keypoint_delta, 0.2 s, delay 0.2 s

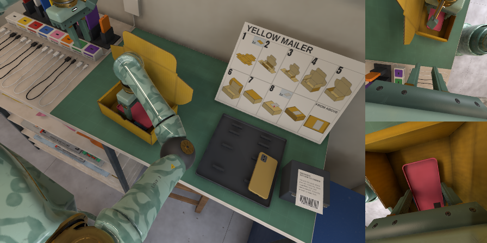R -117 711 501, 1 100 0, 55 -1 84, 72. L -279 514 616, 9 99 -6, -52 0 -85, 29. Base. Camera 747, 6 84 54, 100 -7 0

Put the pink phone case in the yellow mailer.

R500505501506500507495500490 L500500500 B500500500
